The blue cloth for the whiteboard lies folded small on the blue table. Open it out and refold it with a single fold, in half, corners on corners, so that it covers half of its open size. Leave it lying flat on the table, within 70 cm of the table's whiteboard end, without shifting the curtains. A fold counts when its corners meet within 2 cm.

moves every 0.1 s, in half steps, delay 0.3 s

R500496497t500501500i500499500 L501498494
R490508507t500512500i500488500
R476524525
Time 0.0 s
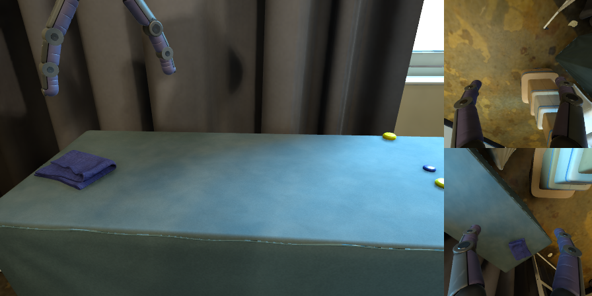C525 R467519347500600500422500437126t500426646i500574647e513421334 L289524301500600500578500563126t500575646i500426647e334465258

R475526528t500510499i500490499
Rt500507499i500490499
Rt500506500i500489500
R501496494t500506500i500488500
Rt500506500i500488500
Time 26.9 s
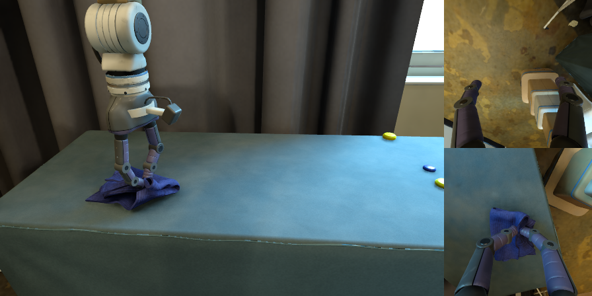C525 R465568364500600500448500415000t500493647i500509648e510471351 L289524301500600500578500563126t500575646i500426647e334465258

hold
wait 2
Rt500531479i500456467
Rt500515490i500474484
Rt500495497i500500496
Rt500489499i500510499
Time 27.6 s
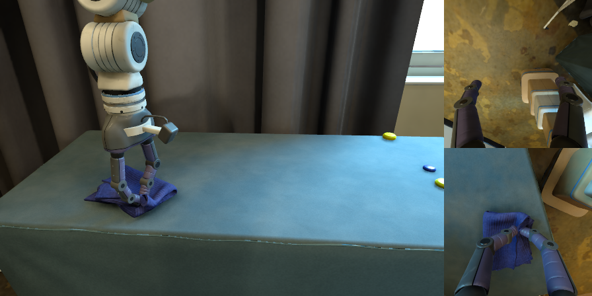C525 R464573361500600500448500415000t500493647i500509648e509474351 L289524301500600500578500563126t500575646i500426647e334465258

Rt500488500i500512500
Ri500511501
Rt500497501i500504501
Rt500501500
R499484496t500504499i500494499
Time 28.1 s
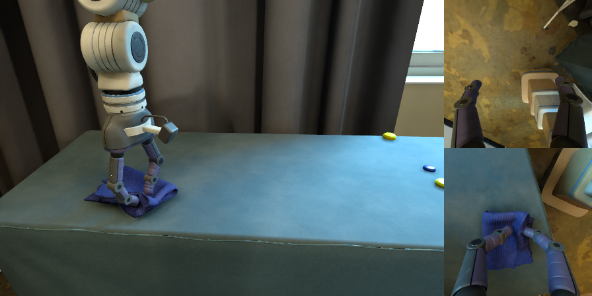C525 R464573361500600500448500415020t500481646i500517646e509474351 L289524301500600500578500563126t500575646i500426647e334465258

R499460496t500509497i500486495e500478503
R509452499t500500501i500501500
R525464497t500497501i500505501
R528482495
R516492498i500503501
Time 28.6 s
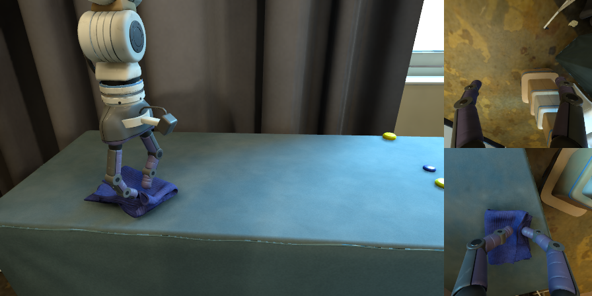C525 R464568361500600500448500415010t500485644i500512644e509472351 L289524301500600500578500563126t500575646i500426647e334465258

hold
hold
R499496496
hold
hold
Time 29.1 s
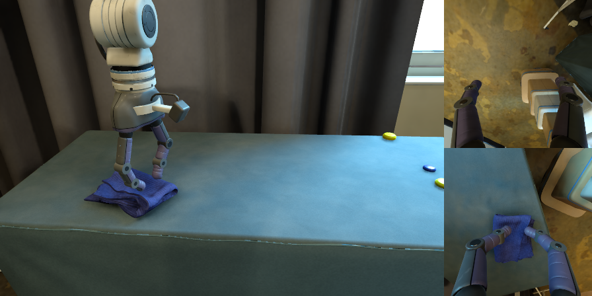C525 R469565361500600500448500415022t500480646i500519646e514469349 L289524301500600500578500563126t500575646i500426647e334465258

R500496497500528500500t500498500i500502500
R501498494500558500500
R500498493500570500500
R500498493500570500500
R501498494500570500500
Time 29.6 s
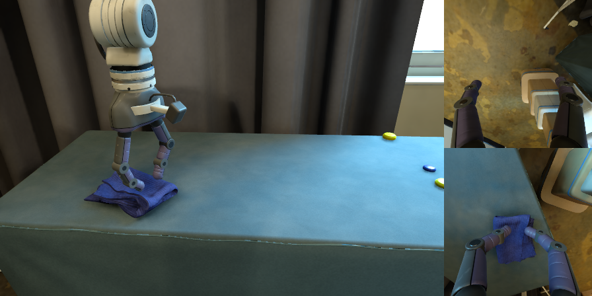C525 R469565360500600500436500423024t500479646i500520646e514470349 L289524301500600500578500563126t500575646i500426647e334465258

R501496494500570500500
R500496493500570500500
R500498493500572500500
R501498492500572500500
R503498493500570500500e498498501
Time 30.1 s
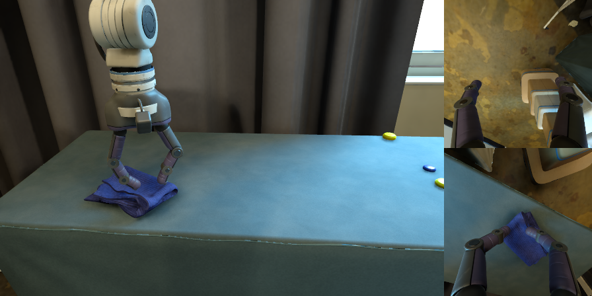C525 R469565359500600500403500477026t500478646i500521647e515471348 L289524301500600500578500563126t500575646i500426647e334465258

R501496494500570500500
R499496496500566500500
R501498494502542499500
hold
hold
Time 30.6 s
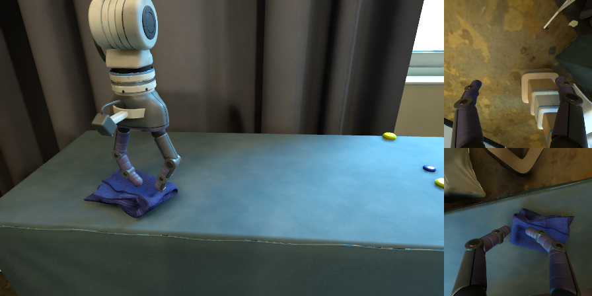C525 R469565358500600500409500541026t500478646i500521647e515471348 L289524301500600500578500563126t500575646i500426647e334465258

R499496498
R499500498
R502516496500494500500
R505532494500490500500
R503530493500492500500
R499518496
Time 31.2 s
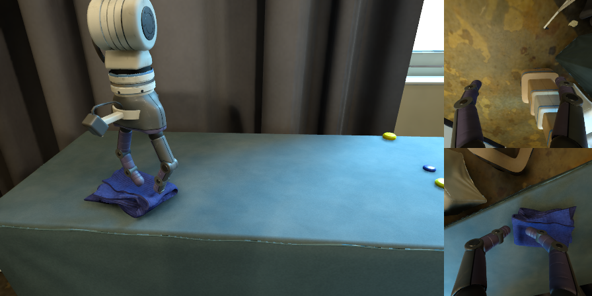C525 R469565358500600500415500552026t500478646i500521647e515471348 L289524301500600500578500563126t500575646i500426647e334465258

R500508497
hold
hold
hold
Rt500505500i500495500
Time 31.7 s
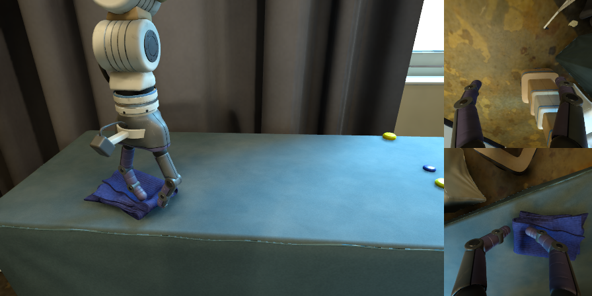C525 R470572357501600500412501548026t500478646i500521647e514474348 L289524301500600500578500563126t500575646i500426647e334465258

hold
Rt500505500i500495500
Rt500505500i500495500
Rt500504500i500495500
Rt500505500i500495500
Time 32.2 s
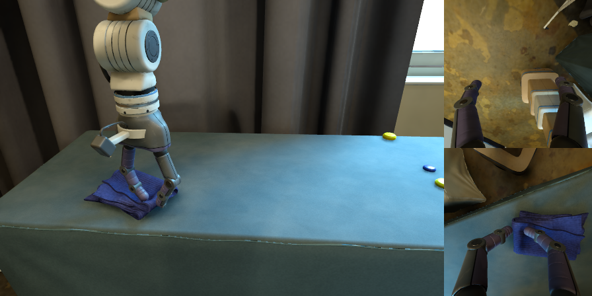C525 R470572358500600500412500548018t500483646i500517647e514474348 L289524301500600500578500563126t500575646i500426647e334465258

Rt500505500i500495500
Rt500505500i500495500
Rt500505500i500495500
Rt500505500i500494500
Rt500505500i500493500
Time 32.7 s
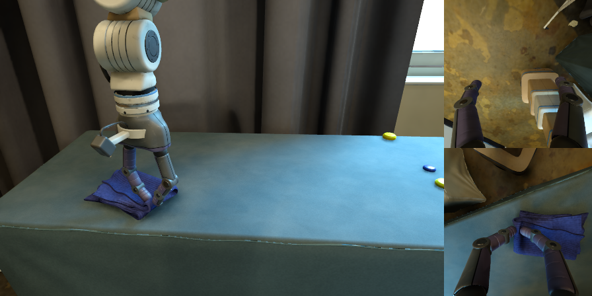C525 R470572358500600500412500548004t500490646i500511647e514474348 L289524301500600500578500563126t500575646i500426647e334465258

Rt500507499i500492499
Rt500510496i500486494
Rt500523487i500467480
Rt500534477i500454464
Rt500536474i500451459
Rt500536475i500451460
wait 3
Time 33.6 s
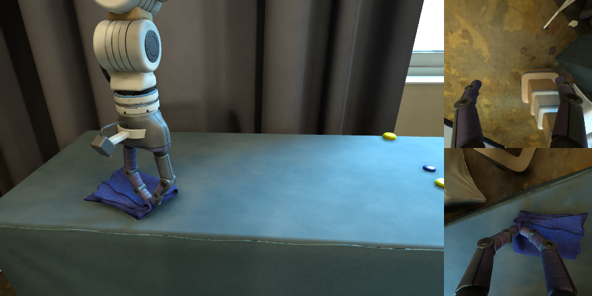C525 R470572358500600500412500548000t500493647i500509648e514474348 L289524301500600500578500563126t500575646i500426647e334465258

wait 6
R498496497
R496486498
R497476500
R497472500
R497474500
R497482500
hold
R498496497
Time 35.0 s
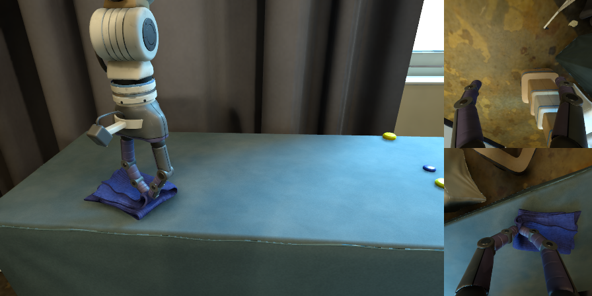C525 R469568358500600500412500548000t500493647i500509648e515473348 L289524301500600500578500563126t500575646i500426647e334465258

hold
R500494500
R513482518500498500500
R526470536500496500500
R534470547500494500500
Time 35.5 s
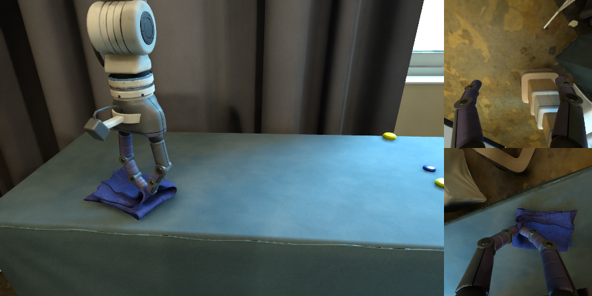C525 R469567358500600500412500548000t500493647i500509648e515472348 L289524301500600500578500563126t500575646i500426647e334465258

R535478551
R536488553500494500500
R535500551500492500500
R533514550502492499500
R532524548502492499500e483504507
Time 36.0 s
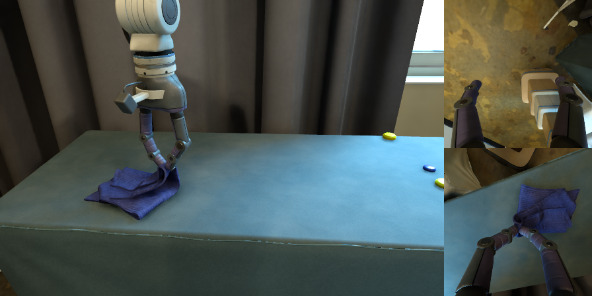C525 R476561370500600499411500545000t500493647i500509648e518469347 L289524301500600500578500563126t500575646i500426647e334465258

R526528540503494500500e479506512
R525532534503494500500
R520532528
R516528523502498499500
R508516511502498499500
